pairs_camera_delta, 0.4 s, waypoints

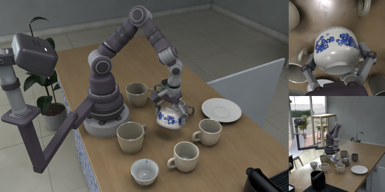R 87 76 880, -3 85 53, -86 -30 42, 82. Camera 654, -1 -81 -58

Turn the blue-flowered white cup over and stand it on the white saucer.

position x=+6 y=+7 z=-3 rotation rx=-12.9 ry=-16.4 rz=-4.9 grip=-10
